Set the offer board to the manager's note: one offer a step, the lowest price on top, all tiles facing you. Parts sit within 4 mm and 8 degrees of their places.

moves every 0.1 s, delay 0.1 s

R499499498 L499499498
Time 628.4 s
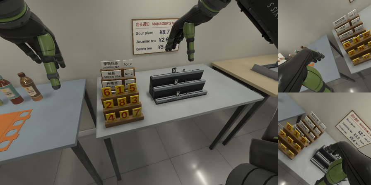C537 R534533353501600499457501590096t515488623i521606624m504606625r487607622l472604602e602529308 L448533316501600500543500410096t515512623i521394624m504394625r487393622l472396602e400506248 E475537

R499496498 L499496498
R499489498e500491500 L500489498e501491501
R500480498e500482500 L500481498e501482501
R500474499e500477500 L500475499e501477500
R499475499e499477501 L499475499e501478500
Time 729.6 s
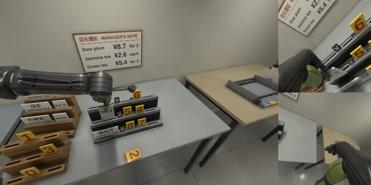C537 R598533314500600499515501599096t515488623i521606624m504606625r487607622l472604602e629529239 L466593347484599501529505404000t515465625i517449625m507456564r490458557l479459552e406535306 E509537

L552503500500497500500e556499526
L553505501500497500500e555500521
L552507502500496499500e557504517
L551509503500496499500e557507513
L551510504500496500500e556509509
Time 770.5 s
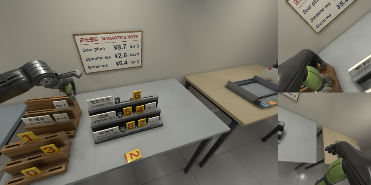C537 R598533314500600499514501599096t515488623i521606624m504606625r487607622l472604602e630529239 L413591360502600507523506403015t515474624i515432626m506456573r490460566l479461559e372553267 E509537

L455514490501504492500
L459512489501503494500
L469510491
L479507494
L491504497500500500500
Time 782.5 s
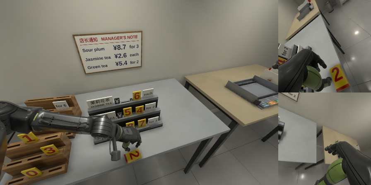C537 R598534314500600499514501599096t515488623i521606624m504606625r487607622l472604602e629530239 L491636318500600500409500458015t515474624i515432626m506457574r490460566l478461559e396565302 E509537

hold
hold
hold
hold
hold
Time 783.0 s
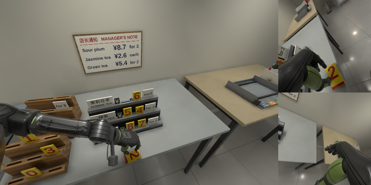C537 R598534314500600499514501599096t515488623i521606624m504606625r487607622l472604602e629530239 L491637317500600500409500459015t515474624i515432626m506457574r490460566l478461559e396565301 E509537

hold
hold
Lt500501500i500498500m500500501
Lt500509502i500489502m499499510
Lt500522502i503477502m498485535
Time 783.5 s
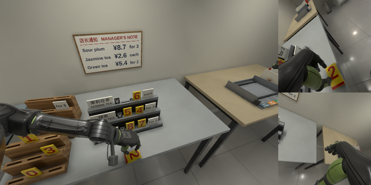C537 R598534314500600499514501599096t515488623i521606624m504606625r487607622l472604602e629530239 L491637317500600500409500459020t515477625i515428627m506457577r490460566l478461559e396565301 E509537

Lt500530500i506470499m497457547
Lt501528497i505477497m499443536
Li506486497m502459514
Lt500507498m503476501
hold
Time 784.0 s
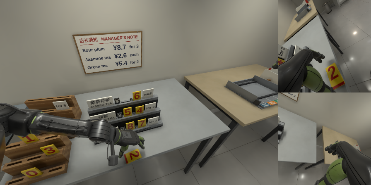C537 R598534314500600499514501599096t515488623i521606624m504606625r487607622l472604602e629530239 L491637317500600500409500459096t515512623i523395624m506399626r490460566l478461559e396565301 E509537

hold
hold
L500509500t500498500i500505501m500501500
L500518501501500500500t500493502i500507502m500504500r500500498l500500499
L500521500t500497501i500502501r500500501l501500500
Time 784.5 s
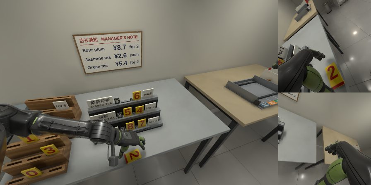C537 R598534314500600499514501599096t515488623i521606624m504606625r487607622l472604602e629530239 L491641317500600500409500459096t515509624i524399625m507395625r490460565l478461559e397567301 E509537

L499519500r500500501
L499516499r500500501l500500501
L499511499
L500507499
L499505500
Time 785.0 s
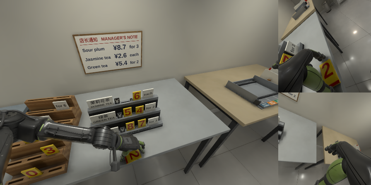C537 R598534314500600499514501599096t515488623i521606624m504606625r487607622l472604602e629530239 L491648317500600500409500459096t515508624i524398625m507397625r490460566l478461560e398572301 E509537

L499503500
hold
L499500499
hold
Lt500495500i500504500m500505500
L499501499i500510500
Lt500496500i500505500m500506500
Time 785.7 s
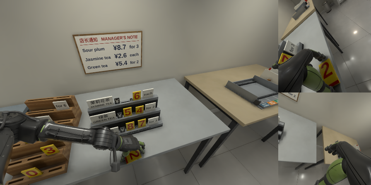C537 R598534314500600499514501599096t515488623i521606624m504606625r487607622l472604602e629530239 L491649318500600501409501459090t515505625i524401626m507399625r490460566l478461560e398573301 E509537

Lt500496500i500503500m500506501
Lt500496500i500502500m500506501
Lm500506501
Lt500496501m500504501r500500499l501500499
Lt500495501m500504500r500500497l501500497
hold
Lt500496500r500500497l500500497
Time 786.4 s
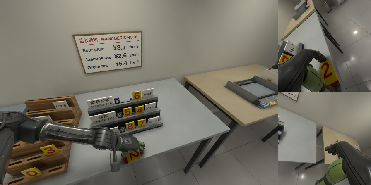C537 R598534314500600499514501599096t515488623i521606624m504606625r487607622l472604602e629530239 L491649318500600501409501459079t515500625i524407626m507404625r490460564l479461558e398573301 E509537

Li500502500m500501500l500499498
Lr500499498
hold
Lt500496500i500503500m500502500
L499501499499504500500
L499501499499508500500
L499501498500512500500
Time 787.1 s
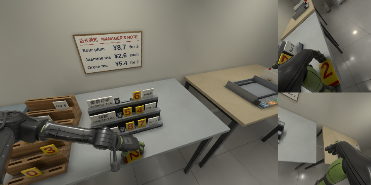C537 R598534314500600499514501599096t515488623i521606624m504606625r487607622l472604602e629530239 L491649318500600500407500462077t515499624i524407625m506406625r490459561l479460555e398571302 E509537

L499502497500516501500i499502500m500501501e510479512
L499502498500518501500t499497500
L498502498499518500500t499498500r500500501l500501501e514478512
L498502497499518500500i500501500r500500502e512486509
L499502497499518501500t500498500l500501502e509495506
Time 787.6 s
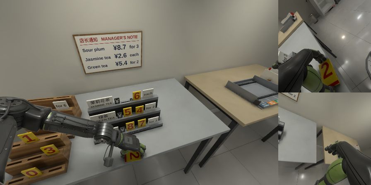C537 R598534314500600499514501599096t515488623i521606624m504606625r487607622l472604602e629530239 L491649318501600500400501490077t515499624i523407625m505407625r490459562l479460556e403561307 E509537

L499502497500518501500
L499502497499518501500t500499500r500500501
L499502497499518501500m501500500
L499502496499518501500r500500501
L499502496500518501500l500500501
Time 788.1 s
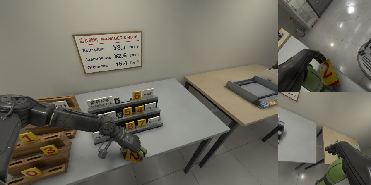C537 R598534314500600499514501599096t515488623i521606624m504606625r487607622l472604602e629530239 L492649317500600500402500522077t515499624i523407625m506407625r490459564l478461558e405564308 E509537

L499501497500519500500
L499501497499519500500
L499501497499518501500
L499501498500518500500m500500501
L499501499500518500500
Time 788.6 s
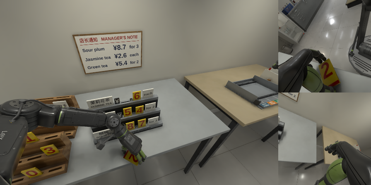C537 R598534314500600499514501599096t515488623i521606624m504606625r487607622l472604602e629530239 L492649316500600500414500552078t516500624i524407625m506407625r490459564l478461558e409569310 E509537

L500501498500518500500
L500501498500518500500e515501507
L499501498500518499500
L499501498500518499500
L500501498499518499500
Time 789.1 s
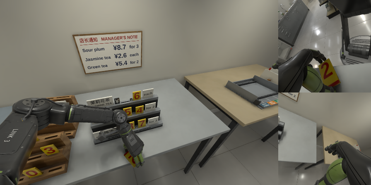C537 R598534314500600499514501599096t515488623i521606624m504606625r487607622l472604602e629530239 L491649316500600500435499576078t517500624i523407625m506407625r490459564l478461558e416570313 E509537

L500501498499519499500
L500501498499518500500
L500501498500517500500
L500501498500515499500
L499501498499511499500e511499503
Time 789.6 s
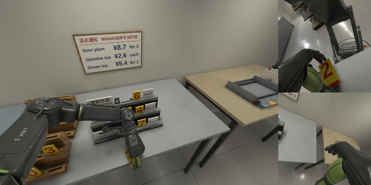C537 R598534314500600499514501599096t515488623i521606624m504606625r487607622l472604602e629530239 L492649315499600501462499593078t517500624i524407625m506407626r490459564l478461558e423571315 E509537

L499500498499506500500
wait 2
Lt499498501
Lt500499500
Lt500501500i500499500m500499500
Lt500504500i500496500m500496500
Lt500506500i500494500m500494500
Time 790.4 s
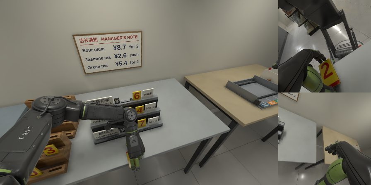C537 R598534314500600499514501599096t515488623i521606624m504606625r487607622l472604602e629530239 L492649315499600500469500595079t517501624i524407625m506406626r490459564l478461558e425570316 E509537

L499501500t499510499i500494501m500493500r500500501
Lt499509499i500496501m500495500l500500501
Li500497500
L499499499t499503499r500500501l501500501
L499498499t499500500
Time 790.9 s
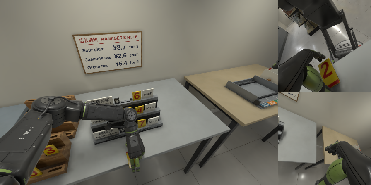C537 R598534314500600499514501599096t515488623i521606624m504606625r487607622l472604602e629530239 L492650315499600500469500595096t515512623i524398626m506398626r490459566l478461559e425570316 E509537

L499495499
L499488499t499498501
L499479499t500497501
L499468499
L499460499
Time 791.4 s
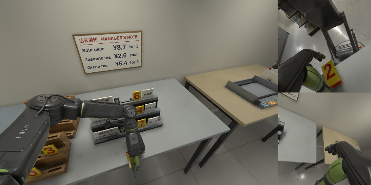C537 R598534314500600499514501599096t515488623i521606624m504606625r487607622l472604602e629530238 L492641314500600500469500595096t515509624i524398625m506398626r490459566l479461560e423566316 E509537

L499459500e495478501
L498465500e496479500
L499479499
L499492499
hold
